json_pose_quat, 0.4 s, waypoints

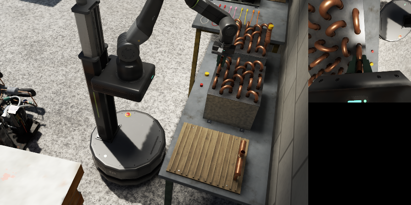R 534 129 257, 0 0 -100, -100 1 0, 16. Base. Camera 601 -1128 1254, -23 64 -73, 94 33 0
{"arm": {"position": [0.534, 0.129, 0.257], "rotation": [0.001, 0.703, -0.711, 0.001], "gripper": 0.016}, "base": [0.000, 0.000, 0.000]}

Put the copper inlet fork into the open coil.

{"arm": {"position": [0.534, 0.127, 0.253], "rotation": [-0.014, 0.703, -0.711, -0.012], "gripper": 0.000}}
